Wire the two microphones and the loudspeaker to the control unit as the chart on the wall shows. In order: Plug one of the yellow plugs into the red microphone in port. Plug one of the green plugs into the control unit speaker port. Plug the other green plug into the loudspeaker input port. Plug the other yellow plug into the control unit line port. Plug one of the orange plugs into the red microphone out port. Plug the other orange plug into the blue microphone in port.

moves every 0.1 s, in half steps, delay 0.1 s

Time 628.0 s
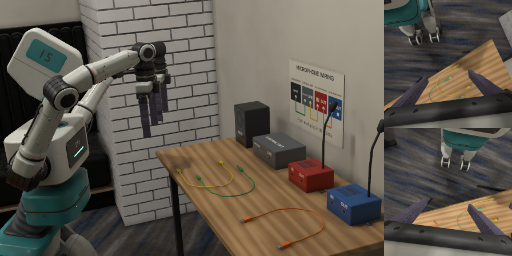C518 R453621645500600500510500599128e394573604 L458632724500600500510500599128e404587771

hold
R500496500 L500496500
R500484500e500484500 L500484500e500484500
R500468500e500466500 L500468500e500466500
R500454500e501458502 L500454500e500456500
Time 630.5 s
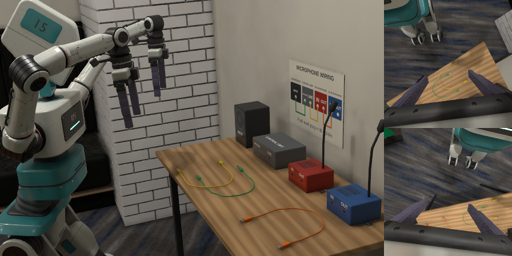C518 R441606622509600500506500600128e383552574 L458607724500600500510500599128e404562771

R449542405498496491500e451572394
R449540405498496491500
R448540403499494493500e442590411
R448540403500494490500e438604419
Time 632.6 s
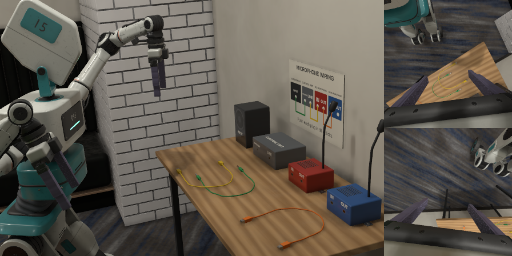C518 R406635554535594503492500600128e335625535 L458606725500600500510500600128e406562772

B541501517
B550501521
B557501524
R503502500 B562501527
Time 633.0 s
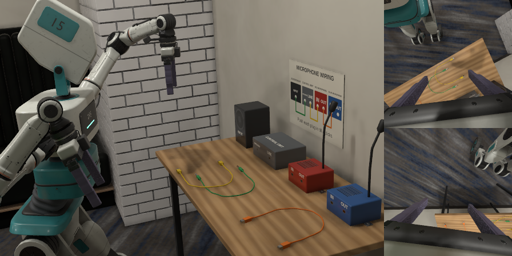C518 R432635556534594505487500599128e365625533 L474607729500600500504500600128e420562774

B564502527
R501500502 B564502527
L498500501 B561502526
B555501524
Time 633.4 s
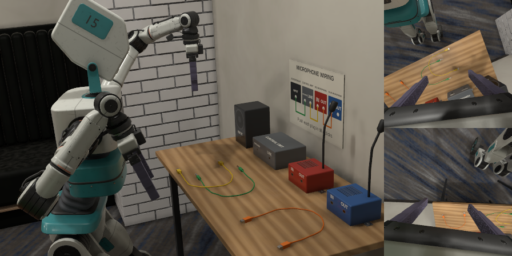C518 R469635562534594507479500598128e404625533 L497607738500600500496500600128e439562778

B548501521
B539501517
R497498500 B528500512
B515500506
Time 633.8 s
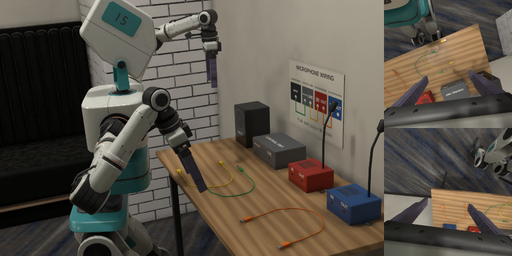C518 R496635568533594509473500596128e429625535 L513607746500600500490500599128e451562781

hold
hold
R497500500
hold
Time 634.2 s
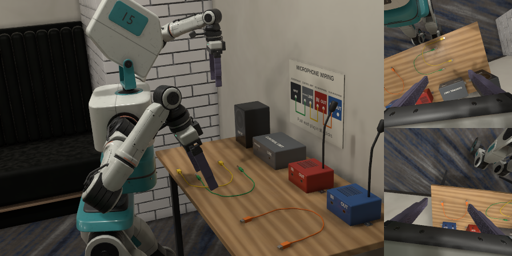C518 R498635569533594510472500596128e430625535 L514607746500600500489500599128e452562782

hold
hold
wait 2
L501500502500502497500
L505500503502506496500
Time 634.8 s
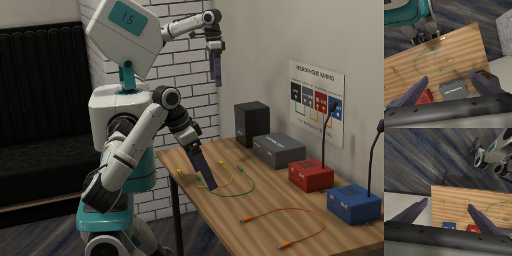C518 R498635569533594510472500596128e430625535 L514607746500600500489500599128e451562782

L508498507504510492500
L512498508504512489500e487494500
L514498512506516488500e483492501
L518498513507520487500e483494504
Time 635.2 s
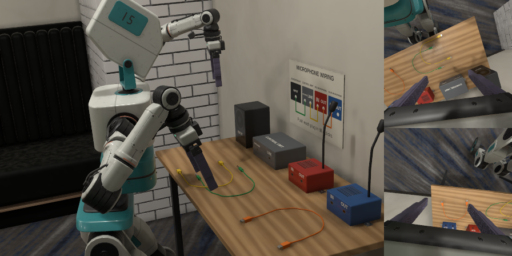C518 R498635569533594510472500596128e430626535 L516607748506600502496498600128e450561782

L521496517509522483500e479494506
L522494518512526480500e475496507
L523490520514530479500e472496507
L527486522518534478500e469496507
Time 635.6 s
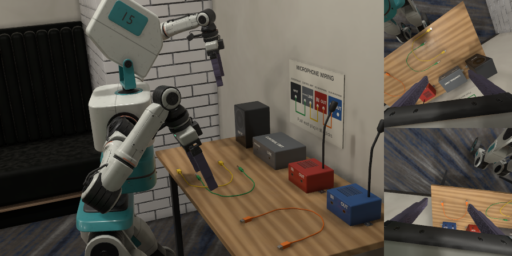C518 R498635569533594510472500596128e430625535 L520606751519598507512491599128e445560783

L529484523522538477500e468496508
L530482522524542476500e465496510
L529478520528544475500e462498510
L529472520533548474500e459500510
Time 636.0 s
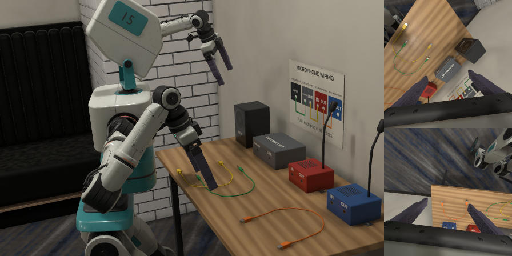C518 R498635569533594510472500596128e430625535 L527602756538591513537472589128e439559785

L528468516537552473500e458502511
L527464512542554472500e455504511
L526460507547556472500e453508512
L527454502553558467500e452512513
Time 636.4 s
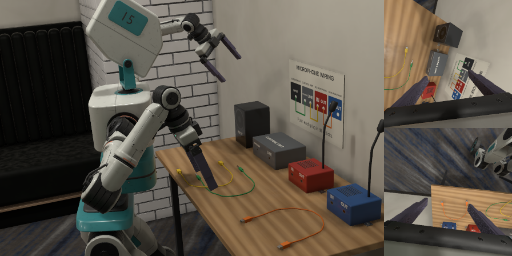C518 R498635569533594510472500596128e430625535 L533595760565574517558437552128e427560788

L526444494560560462500e448518518
L522436485562560458500e446526523
L519432479557556452500e449536526
L512428477546548448500e451546529
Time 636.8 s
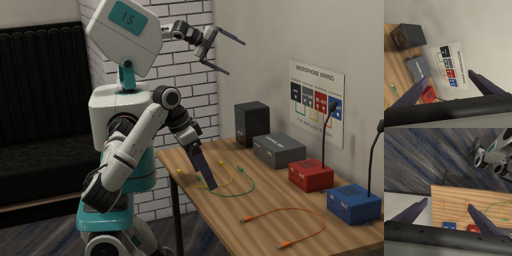C518 R498635569533594510472500596128e430625535 L539582758589544509545411492128e415566793

L506426482530542448500e459556533
L500426490516536446500e468566533
L494432502504532448500e476572534
L489446509498528456500e486576534
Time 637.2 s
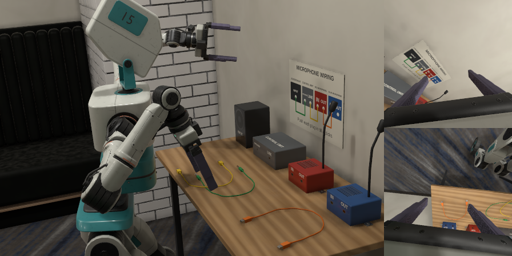C518 R498635569533594510472500596128e430625535 L540568755599511489506406466128e409575798

L486462511497526461500e497578531
L485480504501526466500e504578527
L485498491507526471500
L486514476513528474500
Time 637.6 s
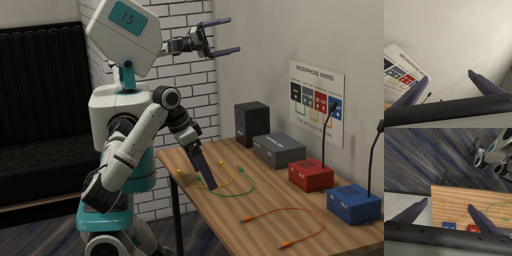C518 R498635569533594510472500596128e430625535 L537559756592479466468410469128e408596806

L485528456517532476500e529568517
L483544434522536480500e541566516
L482562417525538483500e547554511
L478576402528540487500e551546506
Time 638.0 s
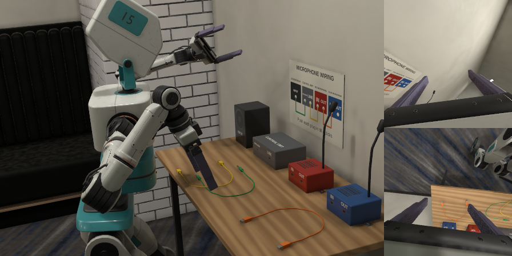C518 R498635569533594510472500596128e430625535 L533566744575471441445422469128e416610809

Re502500499 L472588392534544491500e557540503
Re500498500 L467602388538546493500e561530500
L460614389543546493500e564520497
L455628395546546497500e563512496
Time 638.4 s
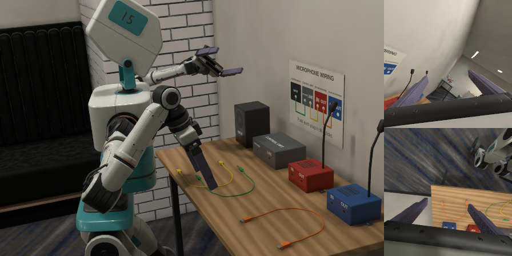C518 R498635569533594510472500596128e430625535 L526587721549484414430435471128e429617809

L449636408550546498500e565504492
L447642424554546500500e570496488
L448648444558542502500e567486485
L448648467561540500500e563480483
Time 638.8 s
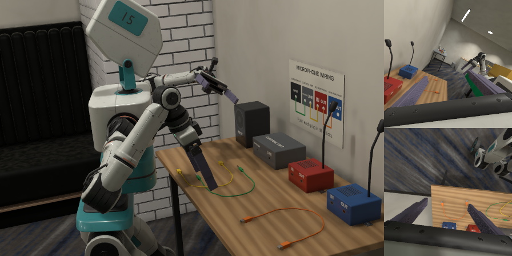C518 R498635569533594510472500596128e430626535 L515617702517520403419447475128e443616806

Re498496501 L453646492562538501500e557474482
Re497498500 L460640517564534503500e553470480
L468628541564530500500e549468478
Re503502500 L476614560566526499500e544464478
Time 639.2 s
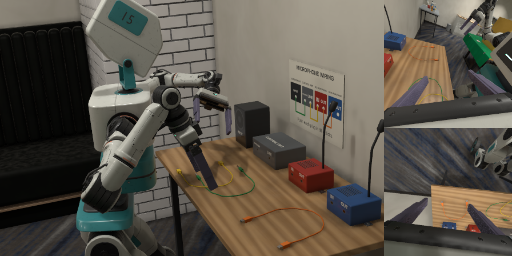C518 R498635569533594509472500596128e430625535 L507644701494557418413456476128e452612803

L484600577566522499500e540458476
L494584589564520500500e534460478
L501564597561516500500e531456475
L506548600560514498500e527458476
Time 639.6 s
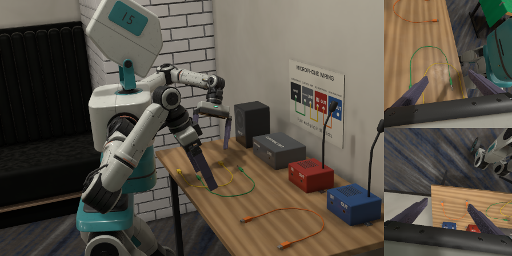C518 R498635569533594510472500596128e430625535 L503668719482590461408470474128e462602797

L510530602556512496500e521462478
L513516600552508497500e518460478
L515506596549506497500e515464480
L516496587543504496500e514468479
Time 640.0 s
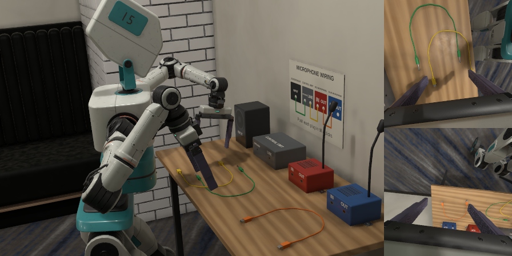C518 R498635569533594510472500596128e430625535 L505674741483598501406484471128e466594793

L516488577539502497500e511470481
L514484568535502495500e507476484
L511482558530502496500e506480488
L509484547523502497500e504484489
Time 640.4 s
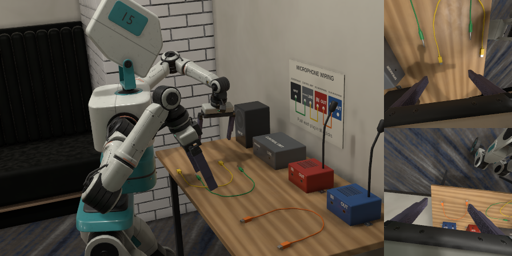C518 R498635569533594510472500596128e430626535 L508672756485595526405494470128e467589790

L508486535517500499500e504486492
L503490523512500498500
L502494512507500499500
L501498504
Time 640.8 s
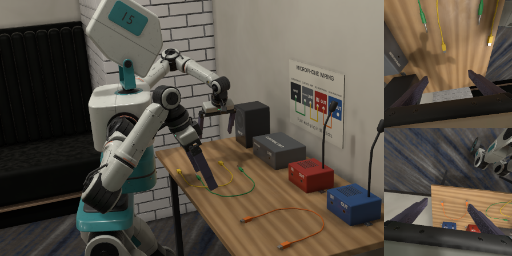C518 R498635569533594510472500596128e430625535 L510669765487591540405500470128e467586789

hold
hold
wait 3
L499500498
hold
